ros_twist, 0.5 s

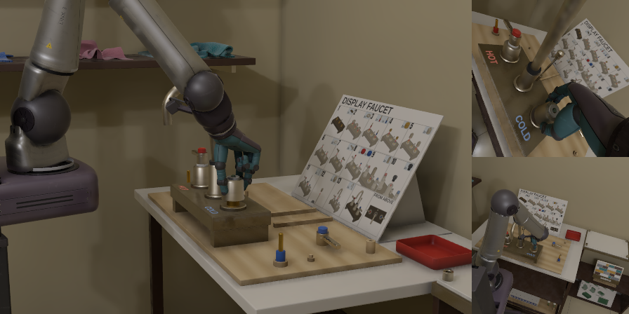R 400 -176 126, 0 0 -100, 94 34 0, 38, tips 15 19 124, 24 72 125, 7 72 125, -10 40 61, -21 40 55. Base. Camera -380 -1370 479, 54 82 -20, 84 -55 0

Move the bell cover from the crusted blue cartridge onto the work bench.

twist: {linear: {x: 0.005, y: -0.021, z: 0.114}, angular: {x: 0.00, y: 0.00, z: 0.00}}
gripper: {position: 0.024}
thumb: {thumb_x: 0.000, thumb_y: 0.000, thumb_z: 0.000}
index: {index_x: 0.000, index_y: 0.000, index_z: 0.000}
middle: {middle_x: 0.000, middle_y: 0.000, middle_z: 0.000}
ring: {ring_x: 0.000, ring_y: 0.002, ring_z: -0.006}
little: {little_x: -0.001, little_y: 0.001, little_z: -0.005}
cmd_vel: {linear: {x: 0.000, y: 0.000}, angular: {z: 0.000}}
